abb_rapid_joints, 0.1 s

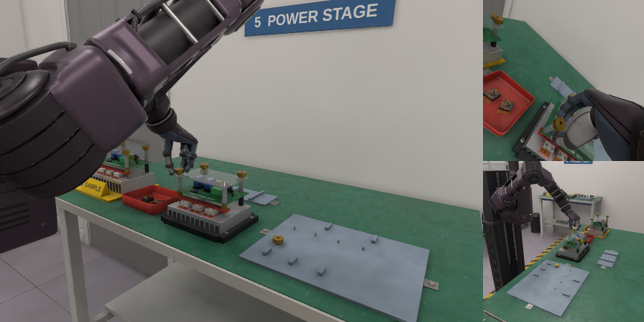R joints 127 8 -121 119 75 -64 116, 440 48 127, -1 -1 -100, 100 -4 -1, 25, tips 13 20 105, 20 57 105, 5 59 106, -9 35 48, -18 35 44. Torso joints 565. Base. Camera -59 -476 324, 80 55 -24, 57 -82 2
MoveAbsJ [126.7,7.8,-121.1,118.9,74.5,-64.5,116.2], vmax, fine, tool0;
g_MoveTo 25.1;
Set_thumb [13.4,20.4,104.7];
Set_index [20.1,57.5,105.4];
Set_middle [5.1,58.8,105.7];
Set_ring [-8.9,35.4,48.4];
Set_little [-18.4,34.6,43.6];
Set_torso [565.0];
Set_base [0.0,0.0,0.0];

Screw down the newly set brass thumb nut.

MoveAbsJ [121.9,19.0,-118.7,121.4,66.5,-51.9,88.1], vmax, fine, tool0;
g_MoveTo 25.9;
Set_thumb [12.4,20.0,104.8];
Set_index [20.1,58.2,105.4];
Set_middle [5.1,58.2,105.7];
Set_ring [-8.9,34.5,52.8];
Set_little [-17.8,33.2,46.7];
Set_base [0.0,0.2,0.0];
